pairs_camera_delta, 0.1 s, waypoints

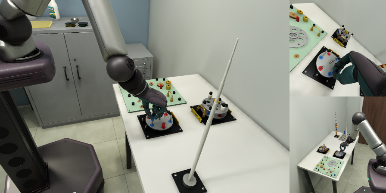R 29 68 638, -4 82 57, 96 -14 26, 4, tips 15 38 125, 24 55 126, 6 57 125, -10 41 59, -22 40 54. Base. Camera 486, 4 -82 -57

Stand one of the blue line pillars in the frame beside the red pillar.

position x=+0 y=+9 z=+6 rotation rx=+0.0 ry=-0.6 rz=-0.2 grip=-4 thumb thumb_x=+1 thumb_y=+7 thumb_z=-2 index index_x=-1 index_y=-3 index_z=-1 middle middle_x=+0 middle_y=-2 middle_z=+0 ring ring_x=+0 ring_y=+0 ring_z=+0 little little_x=+1 little_y=+0 little_z=+1 | base forward=+0 left=+0 turn_left=+0.0
